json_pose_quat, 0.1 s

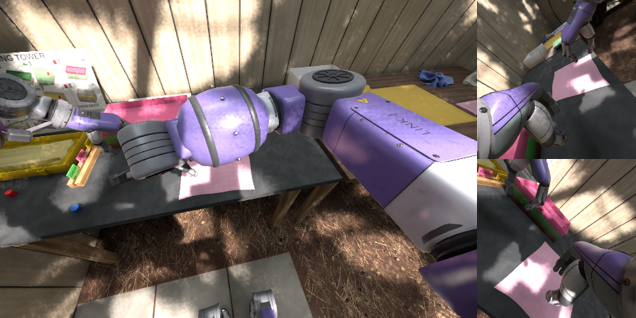R 459 55 120, 5 -21 -98, 100 6 4, 40, tips 15 19 124, 21 74 125, 4 74 125, -13 74 122. L 566 257 125, 4 -1 -100, -31 95 -2, 40, tips 15 -19 124, 21 -74 125, 4 -74 125, -12 -75 121. Base. Camera 169 -16 480, 61 -13 -78, -21 -98 0
{"right": {"position": [0.459, 0.055, 0.120], "rotation": [0.091, 0.682, 0.723, -0.059], "gripper": 0.040, "thumb": [0.015, 0.019, 0.124], "index": [0.021, 0.074, 0.125], "middle": [0.004, 0.074, 0.125], "ring": [-0.013, 0.074, 0.122]}, "left": {"position": [0.566, 0.257, 0.125], "rotation": [0.018, -0.155, 0.988, -0.007], "gripper": 0.040, "thumb": [0.015, -0.019, 0.124], "index": [0.021, -0.074, 0.125], "middle": [0.004, -0.074, 0.125], "ring": [-0.012, -0.075, 0.121]}, "base": [0.000, 0.000, 0.000]}

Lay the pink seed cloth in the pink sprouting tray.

{"right": {"position": [0.457, 0.031, 0.115], "rotation": [0.079, 0.682, 0.725, -0.052]}, "left": {"position": [0.552, 0.234, 0.121], "rotation": [0.018, -0.227, 0.974, -0.009], "middle": [0.004, -0.075, 0.125], "ring": [-0.013, -0.074, 0.122]}}
